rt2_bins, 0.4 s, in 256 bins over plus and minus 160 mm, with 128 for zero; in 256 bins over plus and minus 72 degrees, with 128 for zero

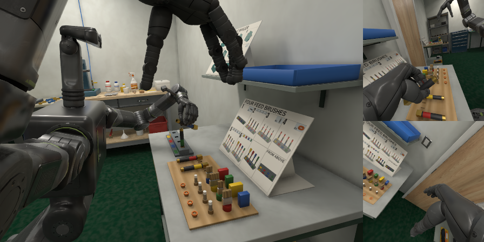R 325 -423 441, 0 0 -100, 100 -1 0, 96, tips 15 -12 123, 21 106 124, 4 106 125, -13 107 122, -28 104 102. L 439 156 201, -29 -51 -81, -44 82 -36, 14, tips 16 -32 124, 21 -61 125, 4 -60 125, -13 -59 121, -28 -58 109. Base. Camera 255 -701 462, 19 94 -28, 97 -22 -7

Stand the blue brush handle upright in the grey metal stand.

0 128 128 128 128 128 128 0 128 128 128 128 128 128 128 128 128 128 128 128 128 128 128 129 169 146 113 146 143 255 128 128 128 128 128 128 128 128 128 128 128 128 128 128 128 128 128 128
